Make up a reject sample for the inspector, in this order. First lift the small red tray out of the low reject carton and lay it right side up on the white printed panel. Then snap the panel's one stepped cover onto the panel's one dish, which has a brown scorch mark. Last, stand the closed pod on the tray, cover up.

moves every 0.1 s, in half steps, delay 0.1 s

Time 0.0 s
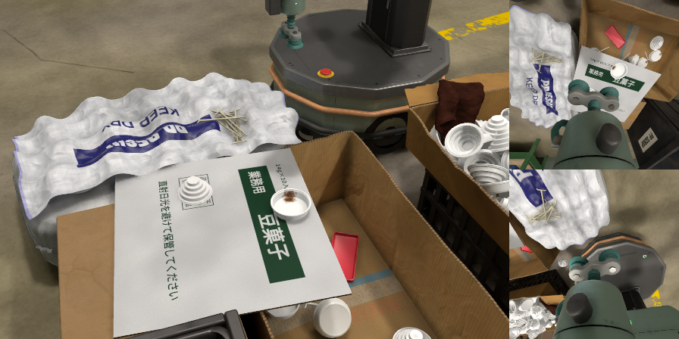C539 R495619592500600500473500596040e491525655 L520612485500600500526500403040e555506535

hold
L503510498500502500500
L509524496500506500500
R500500500 L516548491500512500500
L524574486500518500500
L531592481500522500500
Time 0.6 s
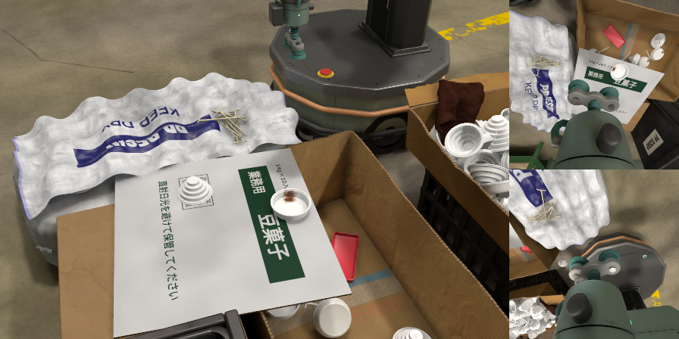C539 R495619592500600500473500596040e491525655 L522619484500600500520500402040e553508532

L534600479500524500500
L534602479500524500500
L535604480500524500500
L535604480500526500500
L536604478500526500500
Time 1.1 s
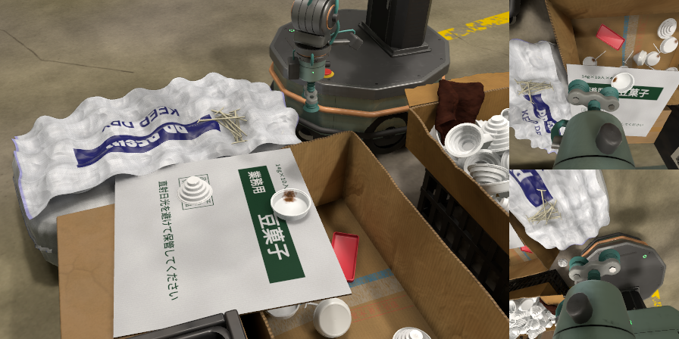C539 R495619592500600500473500596040e491525655 L531646478500600501498501400040e545522516

L536602478500524500500
L535604480500524500500
L532602480500524500500
L534604479499526498500
L533604477497526499500
